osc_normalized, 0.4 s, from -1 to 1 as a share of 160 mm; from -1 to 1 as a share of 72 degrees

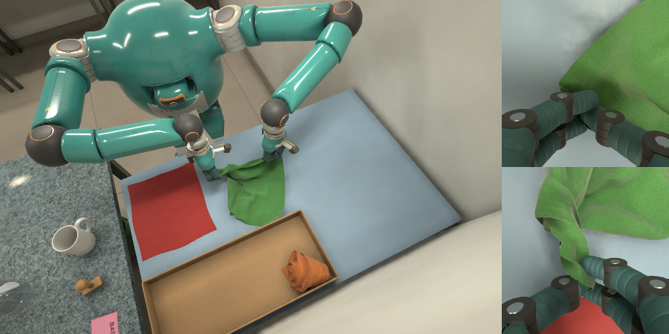R 424 71 84, 11 8 -99, 99 1 11, 0, tips 0 -2 146, 12 4 147, -12 3 148. L 411 277 82, -2 3 -100, 56 -83 -3, 0, tips 0 5 144, 12 2 144, -12 -4 146. Base. Camera 804 137 833, -44 7 -89, 25 97 -5

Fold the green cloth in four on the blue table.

[-0.272, 0.079, -0.208, -0.029, 0.038, 0.000, 1.00, 0.000, 0.000, 0.000, 0.000, 0.000, 0.000, 0.000, 0.000, 0.000, -0.272, 0.080, -0.206, -0.009, 0.044, 0.001, 1.00, 0.000, 0.000, 0.000, 0.000, 0.000, 0.000, 0.000, 0.000, 0.000, 0.000, 0.000, 0.000]
